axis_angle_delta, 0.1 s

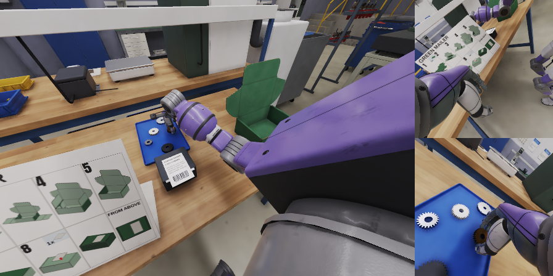R 624 -346 30, 0 0 -100, 93 -38 0, 38, tips 15 18 124, 24 71 125, 6 72 125, -10 41 59. L 249 371 134, 0 0 -100, -57 82 0, 42, tips 15 -18 124, 21 -75 125, 4 -75 126, -13 -76 122. Base. Head -50 45. Camera 148 -62 484, 45 -54 -71, -77 -64 0

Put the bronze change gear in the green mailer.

right position: 0.0 0.0 1.1; gripper: 2.3; thumb: 0.1 1.0 -0.2; index: -0.1 -0.5 0.0; middle: 0.0 -0.4 -0.1; ring: 0.0 0.0 -0.1
left position: 0.0 0.0 0.0; thumb: 0.0 0.0 0.0; index: 0.0 0.1 0.0; middle: 0.0 0.1 0.0; ring: 0.0 0.1 0.0
base: 0.0 0.0 0.0
head: 0.1 0.0
